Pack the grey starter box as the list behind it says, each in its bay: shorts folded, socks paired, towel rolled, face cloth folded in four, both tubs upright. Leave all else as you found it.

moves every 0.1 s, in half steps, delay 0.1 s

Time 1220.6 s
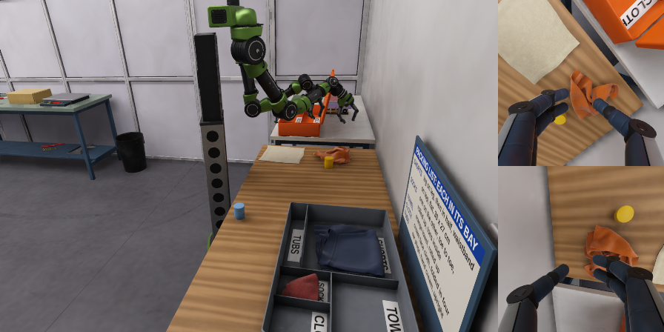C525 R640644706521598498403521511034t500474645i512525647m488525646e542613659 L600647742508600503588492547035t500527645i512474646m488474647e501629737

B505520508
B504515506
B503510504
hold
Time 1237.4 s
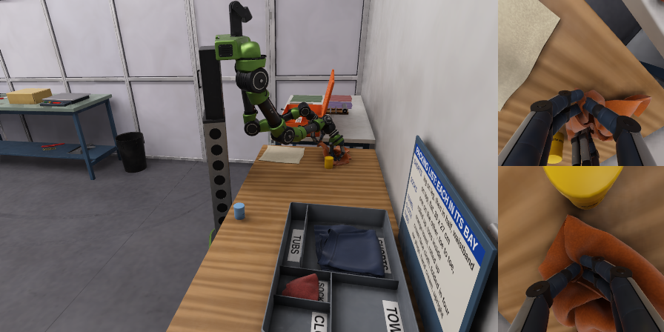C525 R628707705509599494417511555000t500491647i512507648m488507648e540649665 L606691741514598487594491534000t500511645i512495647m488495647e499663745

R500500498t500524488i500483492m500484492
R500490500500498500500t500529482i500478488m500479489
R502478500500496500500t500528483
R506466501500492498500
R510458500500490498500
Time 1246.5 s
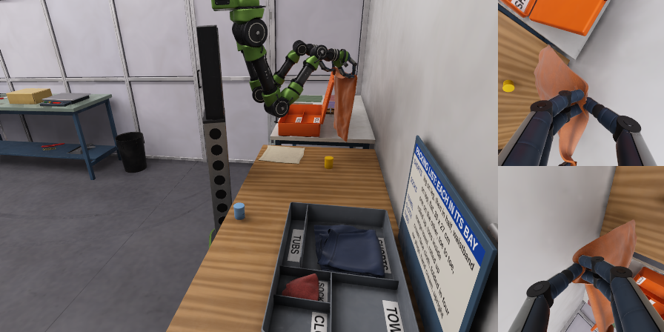C525 R637578693563574524424564503000t500494646i512505647m488506646e531606651 L622578745564577501573438528000t500511645i512496646m488496646e514609743

hold
hold
hold
hold
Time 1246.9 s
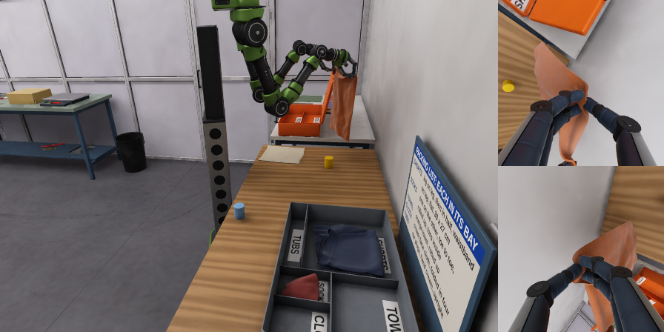C525 R637578693563574524424564503000t500494646i512505647m488506646e531606651 L622578745564577501573438528000t500511645i512496646m488496646e514609743

hold
hold
hold
hold
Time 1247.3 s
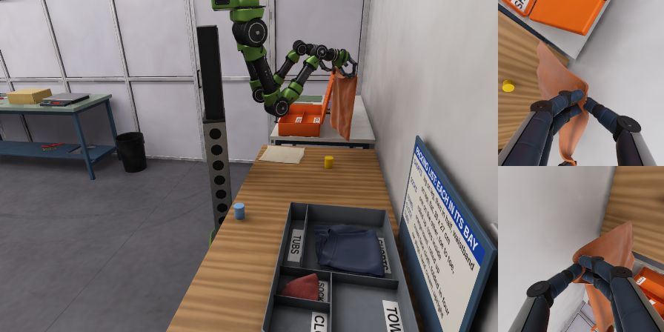C525 R637578693563574524424564503000t500494646i512505647m488506646e531606651 L622578745564577501573438528000t500511645i512496646m488496646e514609743

hold
hold
hold
hold
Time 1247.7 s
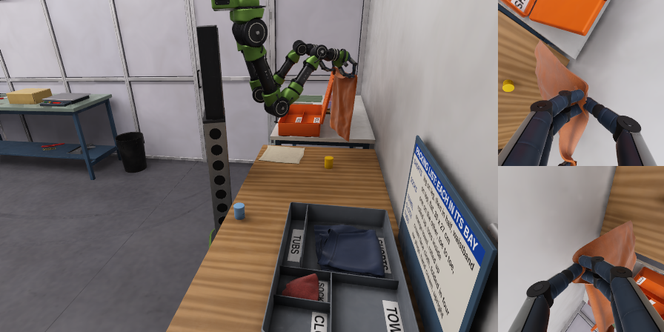C525 R637578693563574524424564503000t500494646i512505647m488506646e531606651 L622578745564577501573438528000t500511645i512496646m488496646e514609743

hold
hold
hold
hold
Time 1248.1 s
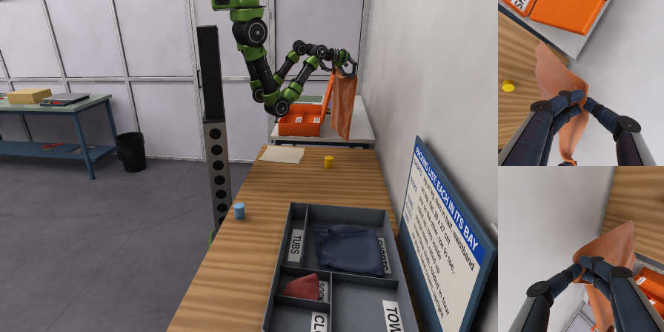C525 R637578693563574524424564503000t500494646i512505647m488506646e531606651 L622578745564577501573438528000t500511645i512496646m488496646e514609743

hold
hold
hold
hold
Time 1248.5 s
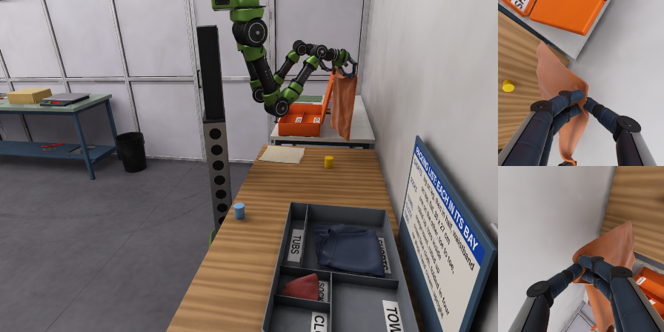C525 R637578693563574524424564503000t500494646i512505647m488506646e531606651 L622578745564577501573438528000t500511645i512496646m488496646e514609743

hold
hold
hold
hold
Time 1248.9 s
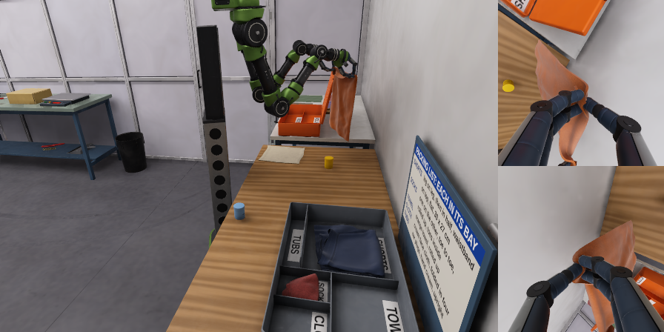C525 R637578693563574524424564503000t500494646i512505647m488506646e531606651 L622578745564577501573438528000t500511645i512496646m488496646e514609743

B499499499
B493496495
L496498499 B483491487
B472484478
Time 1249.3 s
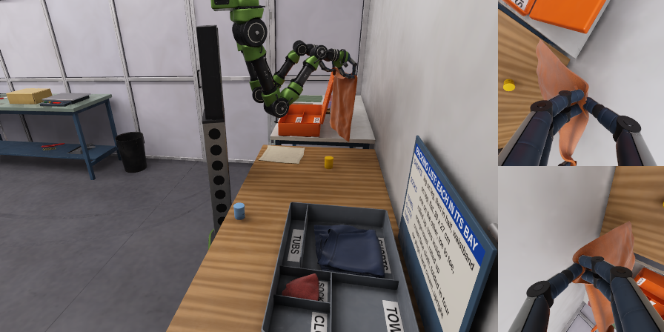C525 R635579690563574522423564504000t500494646i512505647m488506646e527606648 L621579741564577500574439527000t500511645i512496647m488496646e512610741

B462479470
B454475464
B449472459
L496498499502500500500 B446470457
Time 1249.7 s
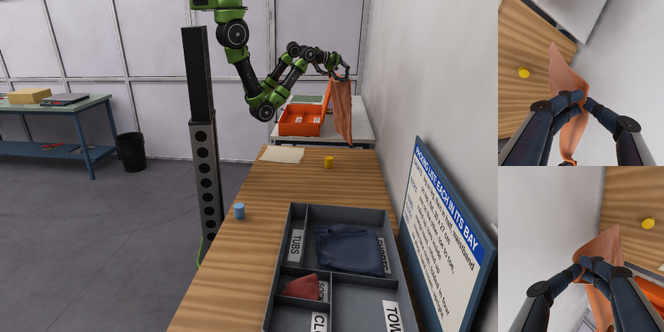C525 R614578659566574516425564512000t500494646i512505647m488506646e504606630 L605578712564577493576438519000t500511645i512496647m488496646e498610725

B445470457
B447472458
B451474461
B458478467
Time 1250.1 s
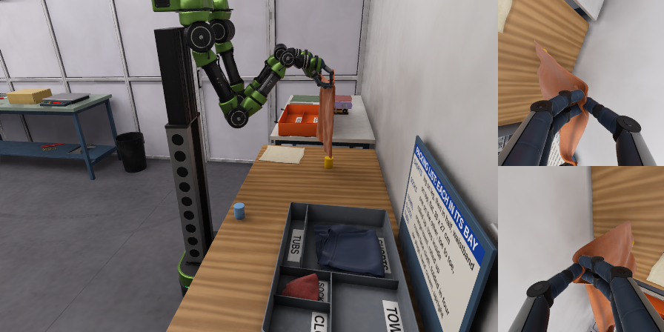C525 R587578628567574508427564522000t500494646i512505647m488506646e474606614 L585578682562577486578438508000t500511645i512496647m488496646e481609708

B467482474
B478487481
B489493490
hold
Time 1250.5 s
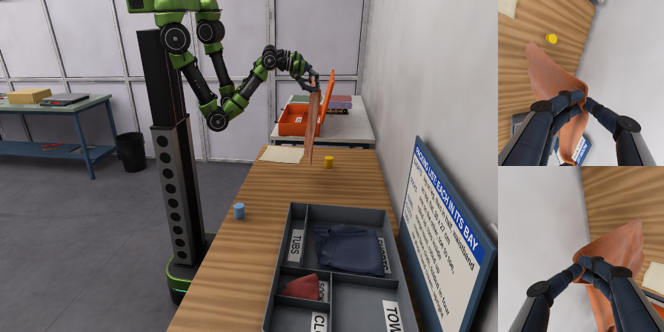C525 R572578615568573504428565526000t500494646i512505647m488506646e460606607 L573578668562577482578438504000t500510645i512496647m488496646e472609701

hold
hold
hold
hold
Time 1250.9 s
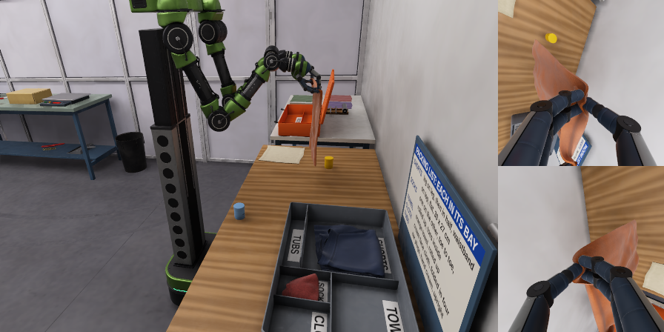C525 R575579616567574503428564526000t500494646i512505647m488506646e460606607 L576579670561577482579438504000t500510645i512496647m488496646e472609701

hold
hold
hold
hold
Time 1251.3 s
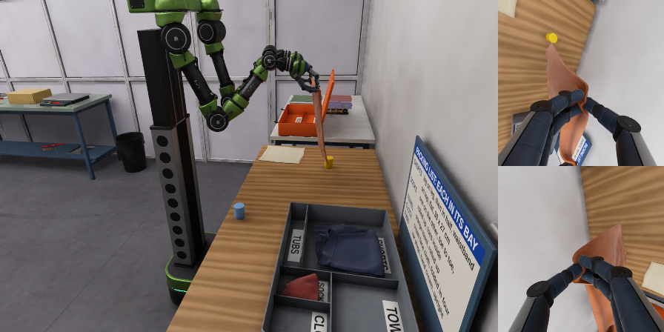C525 R573578615567574504428565526000t500494646i512505647m488506646e460606607 L574578669562577482578438504000t500510645i512496647m488496646e472609701

hold
hold
hold
hold
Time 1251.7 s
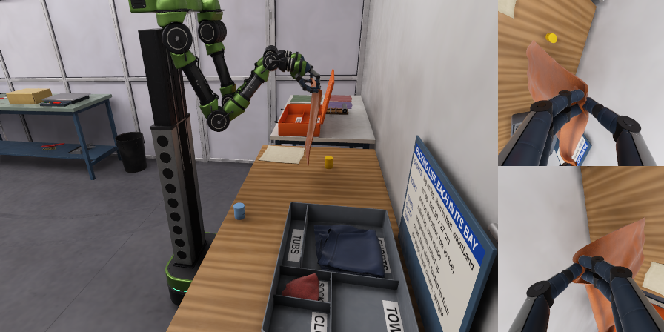C525 R574578616567574504428564526000t500494646i512505647m488506646e460606607 L575578669561577482578438504000t500510645i512496647m488496646e472609701

L496498499
hold
hold
hold
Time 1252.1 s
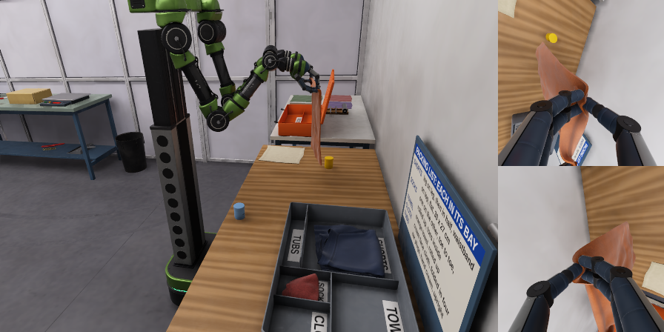C525 R574578616567574504428564526000t500494646i512505647m488506646e460606607 L575578669561577482578438504000t500510645i512496647m488496646e472609701

hold
hold
hold
hold
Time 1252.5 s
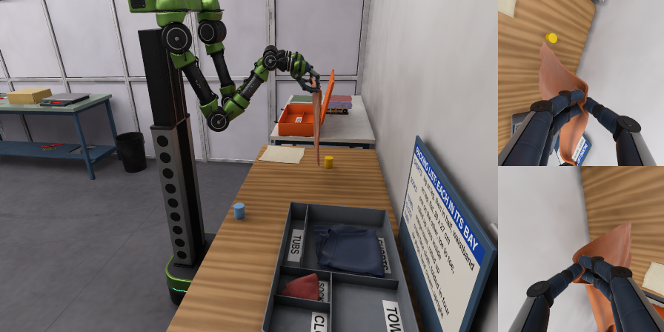C525 R574578616567574504428564526000t500494646i512505647m488506646e460606607 L575578669561577482578438504000t500510645i512496647m488496646e472609701

hold
hold
hold
hold
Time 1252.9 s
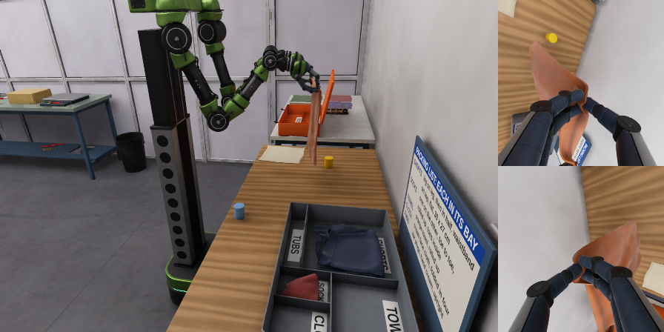C525 R574578616567574504428564526000t500494646i512505647m488506646e460606607 L575578669561577482578438504000t500510645i512496647m488496646e472609701

hold
hold
hold
hold
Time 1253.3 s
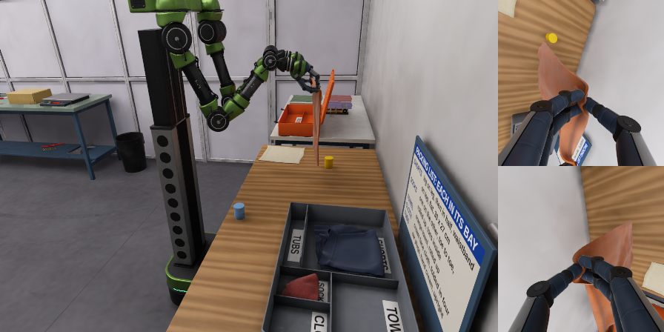C525 R574578616567574504428564526000t500494646i512505647m488506646e460606607 L575578669561577482578438504000t500510645i512496647m488496646e472609701

hold
hold
hold
hold
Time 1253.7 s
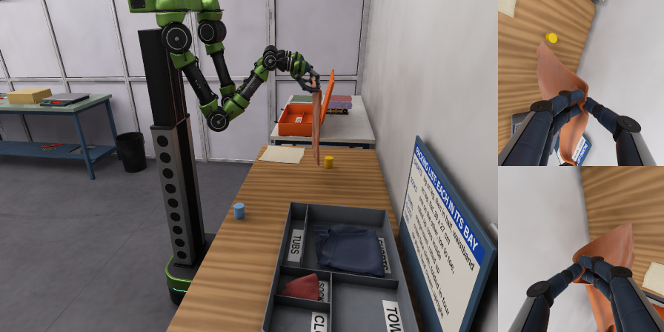C525 R574578616567574504428564526000t500494646i512505647m488506646e460606607 L575578669561577482578438504000t500510645i512496647m488496646e472609701

hold
hold
hold
hold
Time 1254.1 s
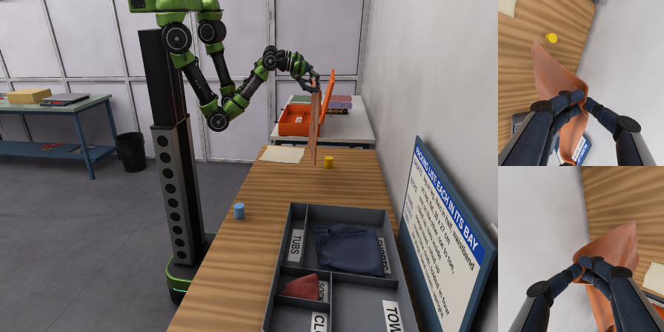C525 R574578616567574504428564526000t500494646i512505647m488506646e460606607 L575578669561577482578438504000t500510645i512496647m488496646e472609701

hold
hold
hold
hold
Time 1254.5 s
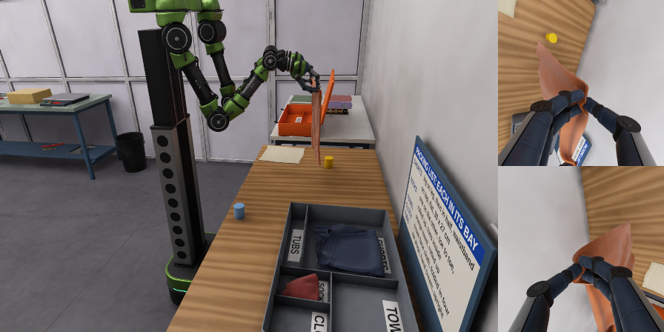C525 R574578616567574504428564526000t500494646i512505647m488506646e460606607 L575578669561577482578438504000t500510645i512496647m488496646e472609701

hold
hold
hold
hold
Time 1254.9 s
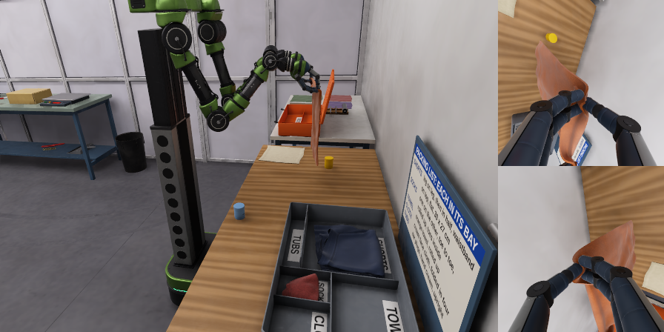C525 R574578616567574504428564526000t500494646i512505647m488506646e460606607 L575578669561577482578438504000t500510645i512496647m488496646e472609701

hold
hold
R505496493500500498500 L507496495500500498500
R512492486499502496500 L516494487501502496500
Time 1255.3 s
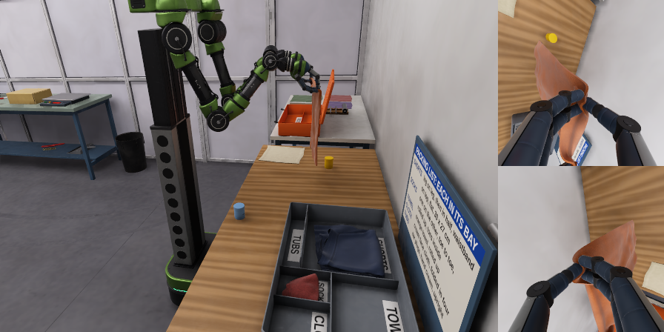C525 R574578615568574504428565526000t500494646i512505647m488506646e460606607 L575578669562577482578438504000t500510645i512496647m488496646e472609701

R525488478497502494500 L533492477501504494500
R534484470497502492500 L544490469500504490500
R541480463496502490500 L555488461500504488500
R544478459496504490500 L560486458502504488500
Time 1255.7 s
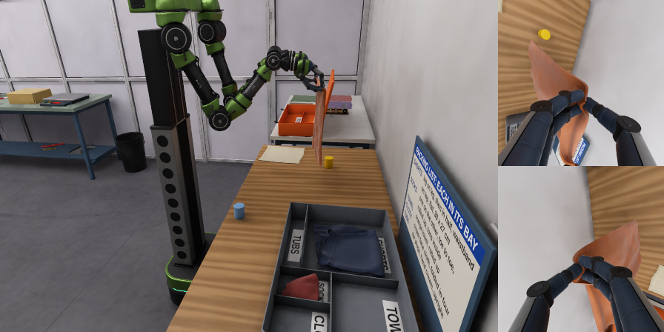C525 R580576611570571502431568525000t500494646i512505647m488506646e463605606 L583577664565574481575434502000t500511645i512496647m488496646e477608698

R546474456494504489500 L562484456502506488500
R548474458494504489500 L564484456502506486500
R548476458494504489500 L564484456500506486500
R548476458496504488500 L564484458500506486500
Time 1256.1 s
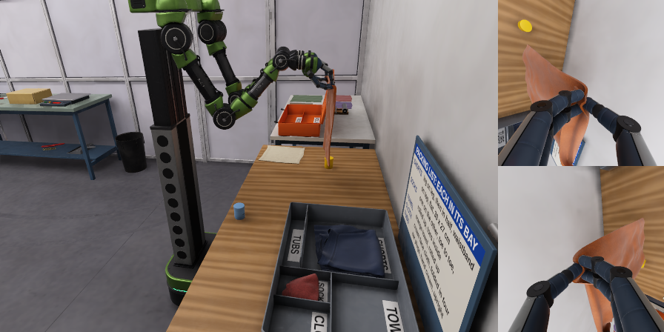C525 R589572603575567498436573525000t500494646i512505647m488506646e469602604 L595574656570569480570429499000t500511645i512496647m488497646e484605694

R548474456496504488500 L564484458502506486500
R548476458496502488500 L564484458502504486500
R548476458494502489500 L564484456502504486500
R546476458494504489500 L564484456500506486500
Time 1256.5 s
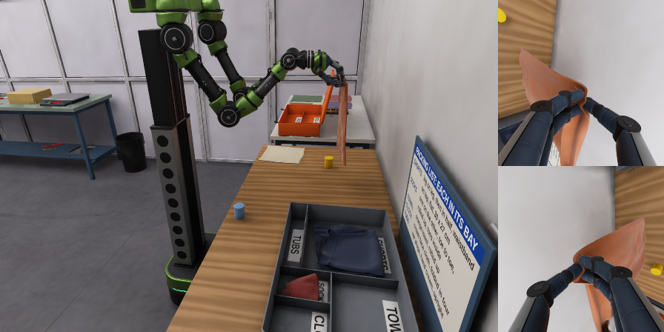C525 R599568595579561495441577524000t500494646i512505647m488506646e475599602 L608572648574563478564423496000t500511645i512496647m488497646e492601690

R544476459494504489500 L558484458500506486500
R539478464496504490500 L553486463500506488500
R530482471497502492500 L542488471500504490500
R521486479497502494500 L531492479
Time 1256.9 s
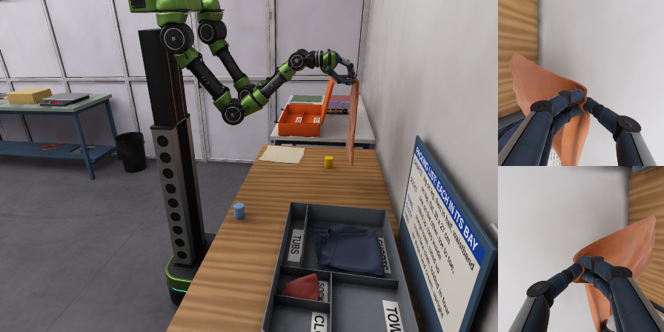C525 R607564588582557492446581523000t500494646i512505647m488506646e480596600 L618570641578558476558419493000t500511645i512496647m488497646e498597687

R510492488 L515494490501502496500
hold
R498496500 L498496500500500498500
hold
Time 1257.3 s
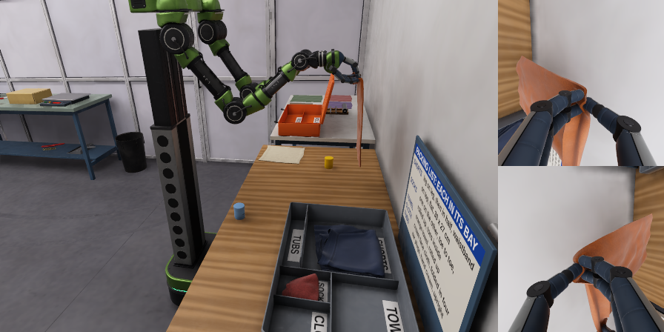C525 R608563587582556491447582523000t500494646i512505647m488506646e481595599 L621569639579557476557418493000t500511645i512496647m488497646e499596686

hold
hold
hold
hold
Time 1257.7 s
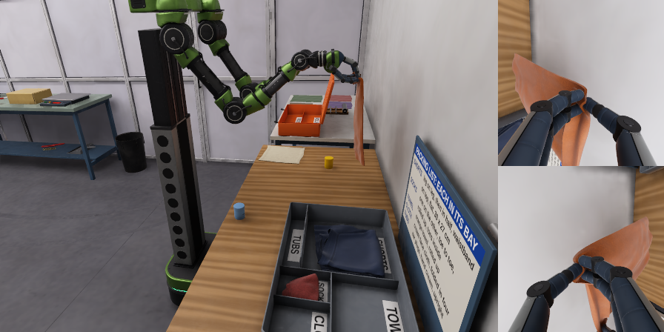C525 R608563587583556491447582523000t500494646i512505647m488506646e481595599 L621569639579557476557418493000t500511645i512496647m488497646e499596686

L496498503
L497496505
hold
hold
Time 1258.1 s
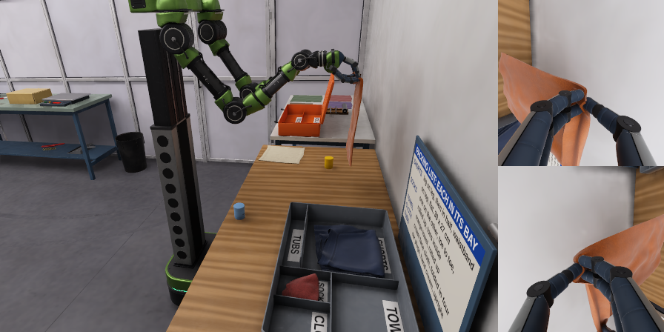C525 R608563587583556491447582523000t500494646i512505647m488506646e481595599 L621569640579557476557418493000t500511645i512496646m488497646e499596686

R496498501
hold
hold
R496498501
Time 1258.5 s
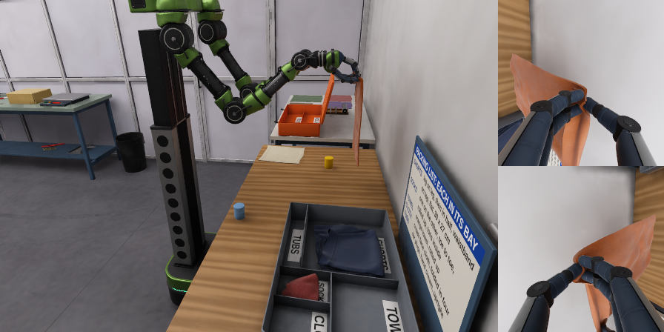C525 R608563587583556491447582523000t500494646i512505647m488506646e481595599 L621569640579557476557418493000t500511645i512496647m488497646e499596686

hold
R496500501 L496502501
R496510501e502510500 L496510501e502510500
R496524501e502524500 L496524501e504524499
